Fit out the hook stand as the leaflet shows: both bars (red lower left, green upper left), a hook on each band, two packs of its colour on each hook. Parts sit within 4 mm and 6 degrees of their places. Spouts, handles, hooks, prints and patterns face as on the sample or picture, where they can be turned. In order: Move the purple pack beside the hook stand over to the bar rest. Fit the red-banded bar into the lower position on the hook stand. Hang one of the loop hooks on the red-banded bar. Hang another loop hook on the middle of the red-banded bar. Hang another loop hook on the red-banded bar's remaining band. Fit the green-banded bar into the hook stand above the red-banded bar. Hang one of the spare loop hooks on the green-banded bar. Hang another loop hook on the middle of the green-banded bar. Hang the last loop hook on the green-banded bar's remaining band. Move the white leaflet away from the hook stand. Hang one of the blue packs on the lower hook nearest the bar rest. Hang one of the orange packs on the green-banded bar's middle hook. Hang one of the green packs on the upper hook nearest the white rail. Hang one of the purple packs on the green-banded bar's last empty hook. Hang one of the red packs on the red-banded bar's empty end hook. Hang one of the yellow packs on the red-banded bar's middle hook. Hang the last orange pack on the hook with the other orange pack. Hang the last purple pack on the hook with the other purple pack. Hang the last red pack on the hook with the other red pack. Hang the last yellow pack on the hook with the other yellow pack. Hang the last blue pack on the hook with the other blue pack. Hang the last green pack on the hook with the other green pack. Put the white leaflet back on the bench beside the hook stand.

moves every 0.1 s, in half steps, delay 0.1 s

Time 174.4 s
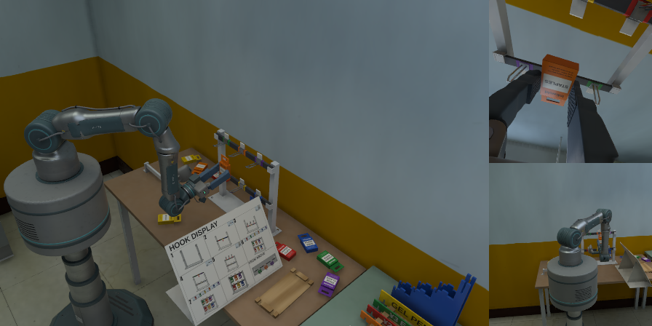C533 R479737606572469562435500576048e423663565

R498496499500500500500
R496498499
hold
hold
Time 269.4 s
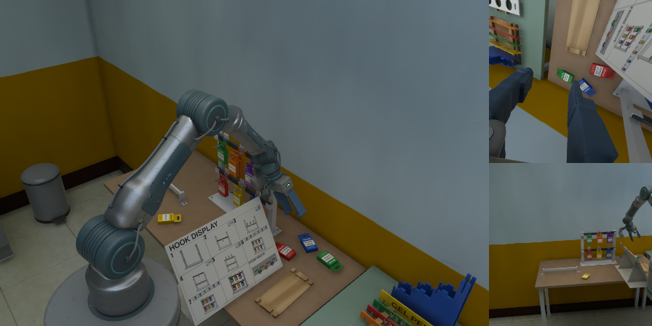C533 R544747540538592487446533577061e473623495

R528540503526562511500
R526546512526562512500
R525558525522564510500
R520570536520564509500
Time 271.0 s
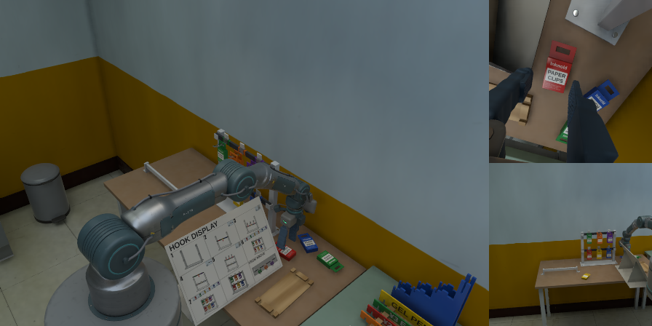C533 R550798560499600500567500574061e492683502

hold
hold
R496496498
R493494498
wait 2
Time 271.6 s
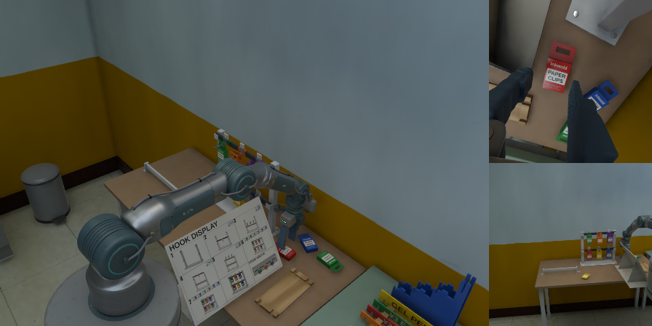C533 R550797560500600500567500574061e492683502

hold
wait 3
R496518498
R494538497
R490548495
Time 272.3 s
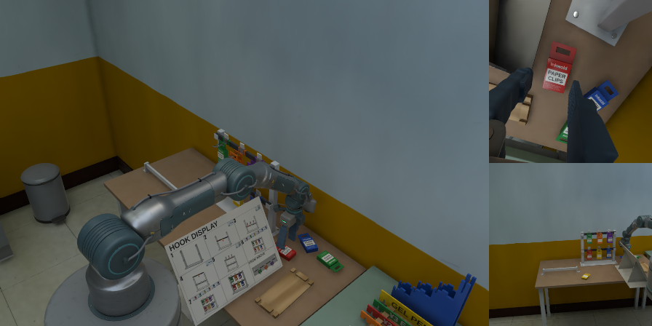C533 R550798560500600500567500574061e492684502

R494540497501500499500
R494534497
R496528496
R494516497
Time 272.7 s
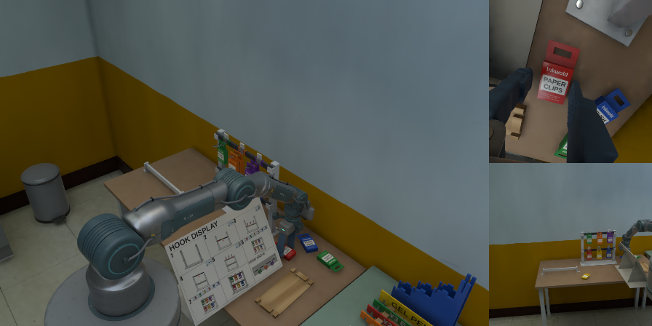C533 R549808560500600500567500574061e492692502

hold
hold
hold
R499496499500500497483
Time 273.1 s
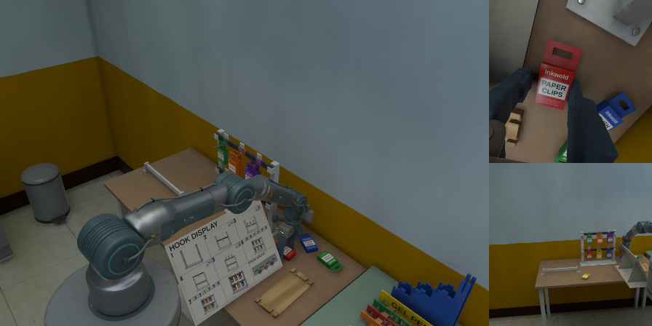C533 R549811559500600501567500574061e492695502

hold
R496496498500500500500
hold
hold
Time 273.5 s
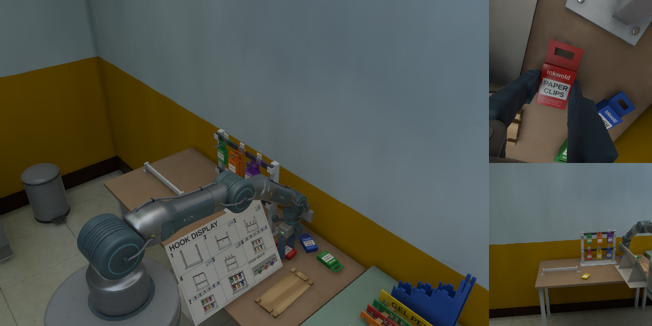C533 R549810560500600500567499574048e492694502

hold
R499478499
R501456499501498499500
R513428499502488496500
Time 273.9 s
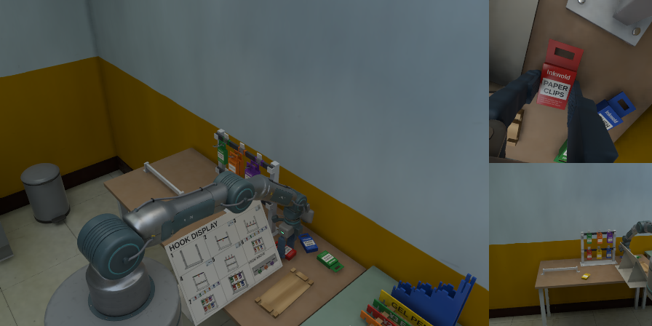C533 R549810559500600500567500574048e492693502

R523408496500476494500
R528386484498462494500
R525374466492452496500
R508374450487442501500
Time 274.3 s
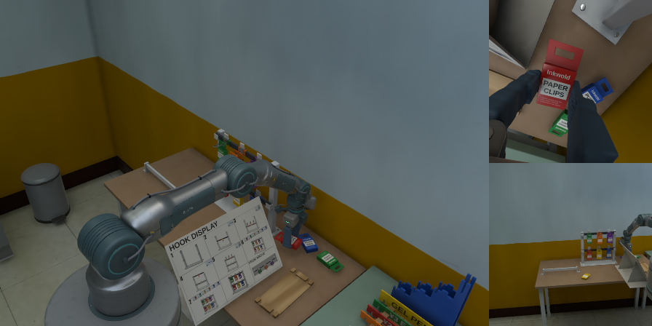C533 R554792559504600501554497584048e493676501

R489384440481438507500
R469392435477436513500
R454398433473434515500
R445406439472434516500
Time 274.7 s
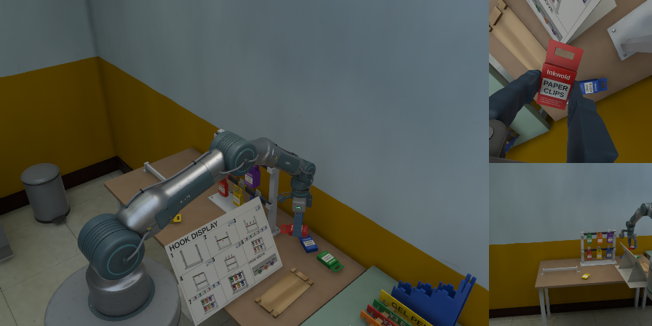C533 R553768547502600492513508599048e492654497

R441414447470436516500
R440424461466436514500
R438434476465436510500
R434444496462438506500
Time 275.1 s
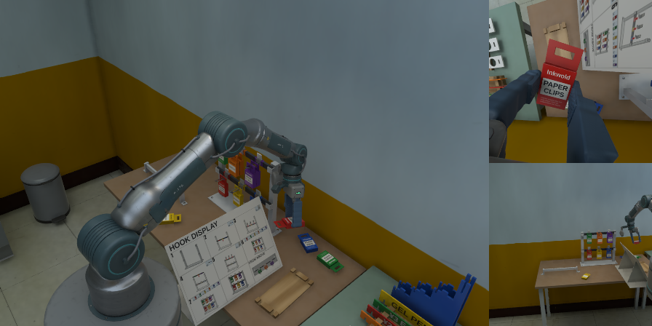C533 R542751536501596472466526590048e484639496

R433450510459440502500
R430456525457440497500
R431458535456442492500
R428462545457444488500
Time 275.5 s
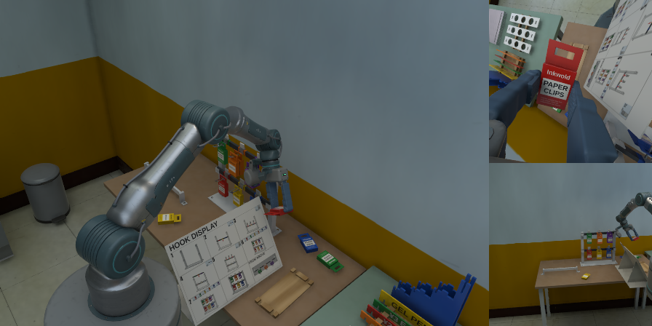C533 R529741538517585450432546557048e472634504

R427466550457444485500
R426474555457444480500
R428484557458444480500
R429504558459444480500
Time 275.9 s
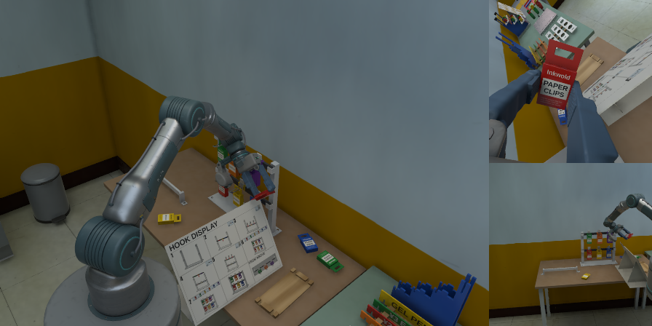C533 R514734548548564440424565509048e454636515

R433520558460444481500
R438538557459444484500
R443548558460444486500
R449556560462442487500
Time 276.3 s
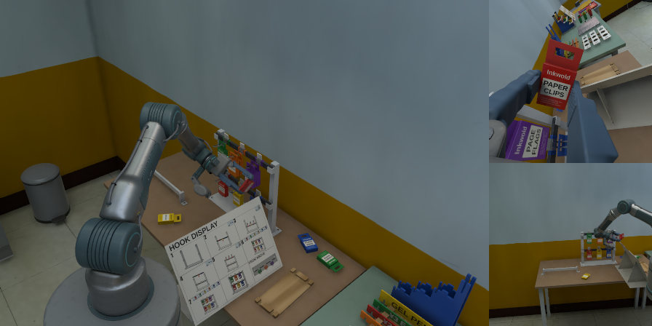C533 R500738561578538451440570460048e437647525

R453558565461440487500
R453560569462440486500
R454562571464440485500
R453562574463440484500
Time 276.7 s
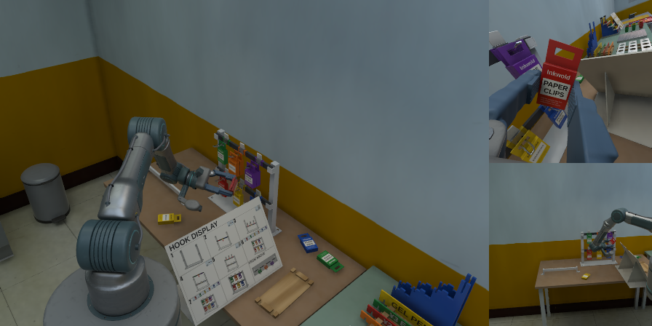C533 R489750575596518480473557422048e424662531

R453564575464440484500
R451566578465440483500
R452568580463440482500
R452570583465440479500
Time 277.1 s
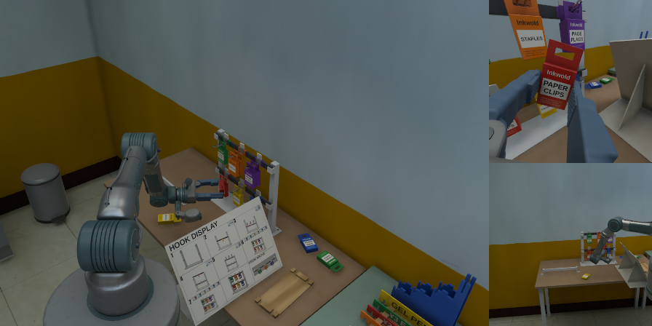C533 R478764592598505518515534407048e416677533

R457570584469442480500
R470560577475450482500
R486548566480460486500
R506530549487474491500
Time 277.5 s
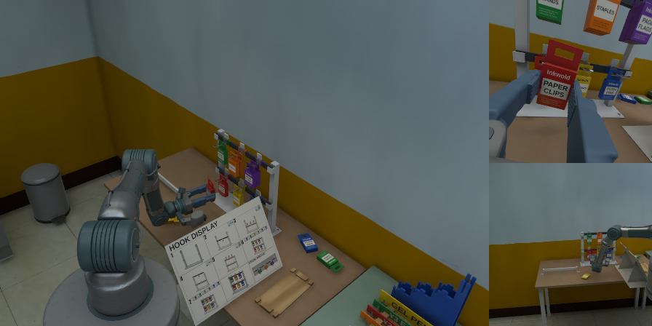C533 R469778609584500554554508416048e416692533

R516516535493484496500
R517502518
R509500505
hold
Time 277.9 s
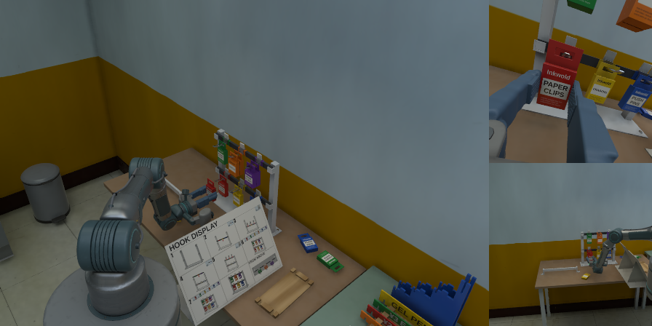C533 R470783617576500565565500424048e421698532

R502496496
R501496496500500500500
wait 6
R501496496
R503496497
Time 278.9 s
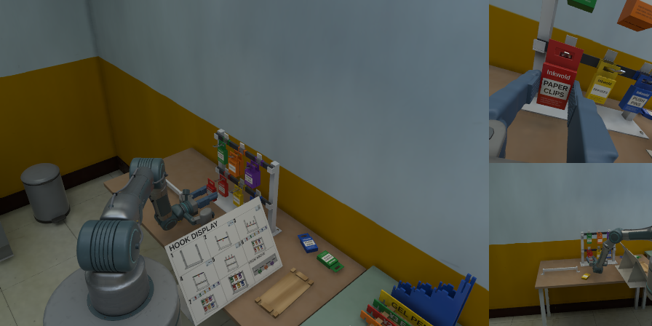C533 R470783618576500565565500424048e421698532

R505496497
R503496497
hold
hold
hold
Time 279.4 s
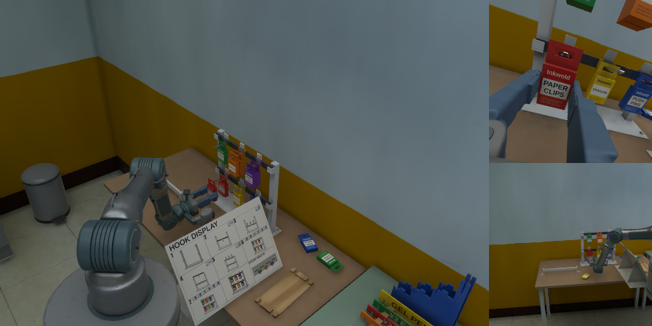C533 R471783617576500565565500424048e421698532

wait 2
R509496503
R516496510502498501500
R518498513
R517498511
R515498509
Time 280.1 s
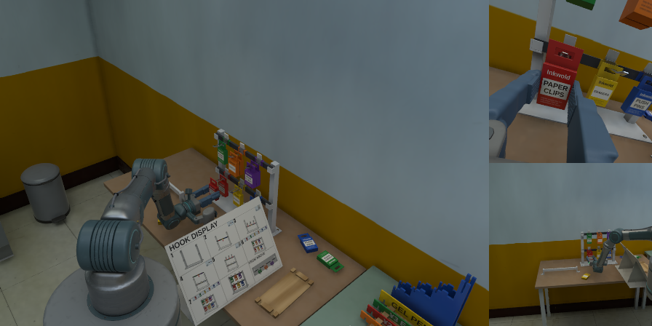C533 R473783619576499566566501424048e423700532

R514500508
R514502508
R514502510
R515500512
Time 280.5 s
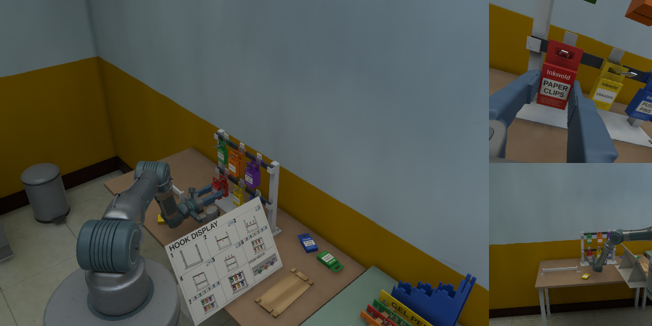C533 R476784622575499566566501425048e425702532

R512500514
R510502507
R504504502
R500500498
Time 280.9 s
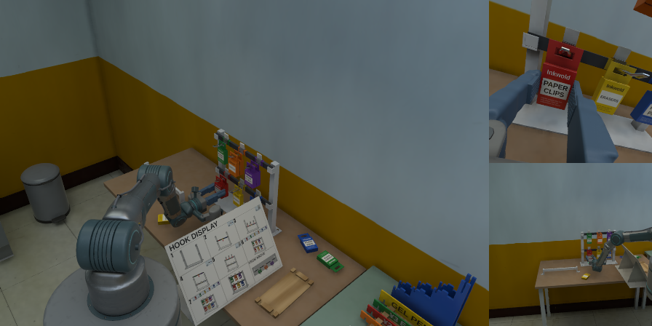C533 R479785625576500566566501424048e427705531

hold
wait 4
R500494497
R500492497
R500494496
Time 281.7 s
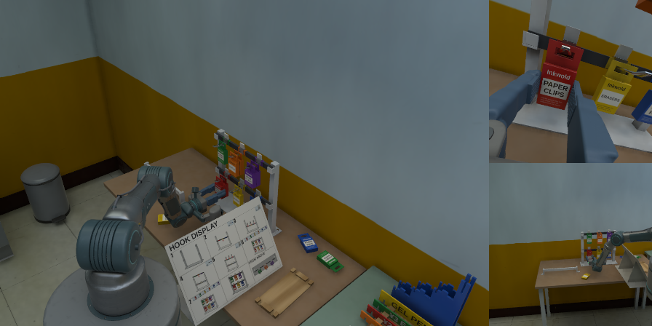C533 R479785625575500566566501425048e427705531

R501498497
hold
hold
hold
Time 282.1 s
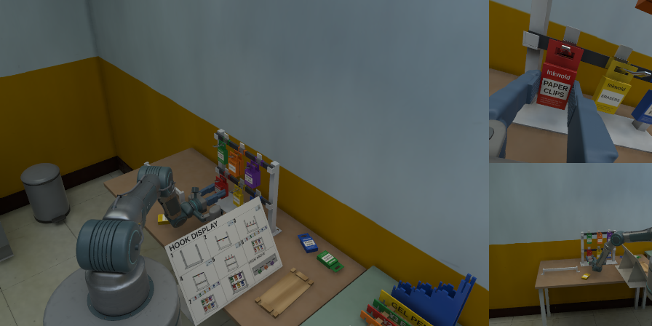C533 R479785625575499566566501425048e427706531

R501498496500500500513
hold
hold
hold
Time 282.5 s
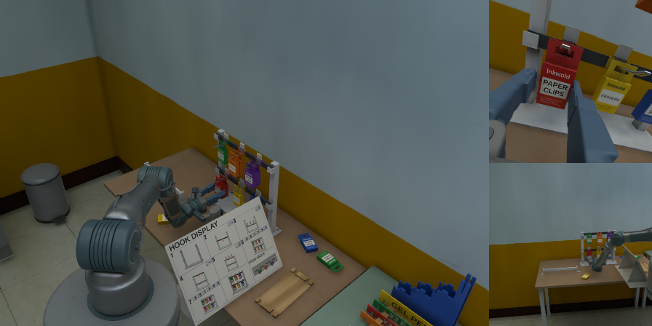C533 R479785625575499566566501425061e427706531

hold
R502496496
R502496495
hold
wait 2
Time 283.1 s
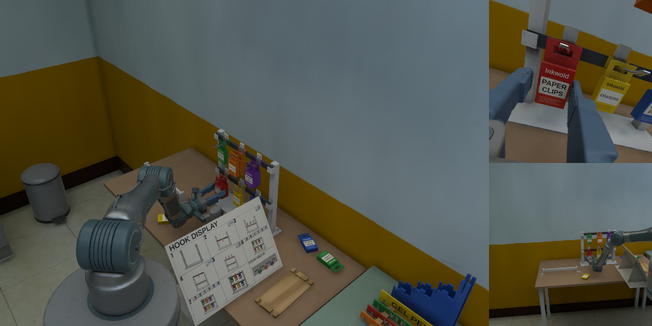C533 R479785624575499566566501425061e427705531

R488496486
R473496471499502502500
R465496460494508503500
R457498459487516505500
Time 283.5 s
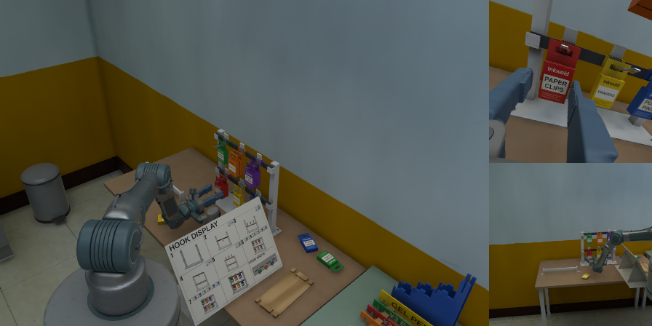C533 R475785621576501565565501424061e425703531

R449502461476526515500
R441506457466536526500
R436508459461538537500
R430510460462536546500
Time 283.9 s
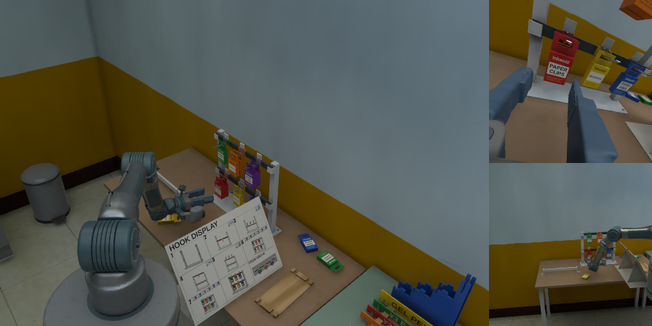C533 R464786613586521547550492414061e414693533

R428510463465534554500
R425510464470530560500
R421510468476526562500
R419508470480524565500
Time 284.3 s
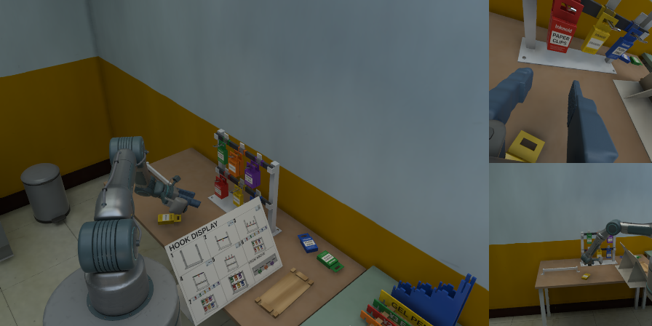C533 R450789606578560520534487407061e407679533

R417508473484522567500
R414506476490522568500
R413506476494522569500
R416506480496520568500
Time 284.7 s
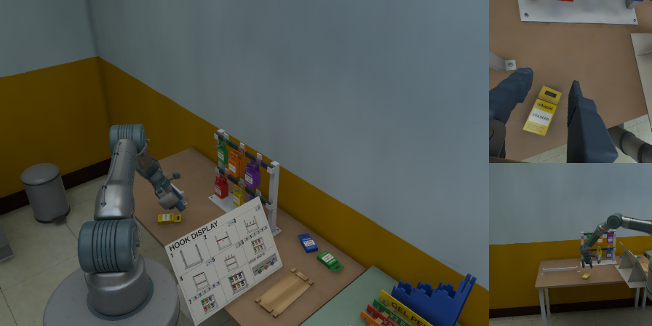C533 R432792600545589503524491403061e409667532

R423510485500518562500
R434514491502518552500
R454520493503514537500
R474520498502510523500
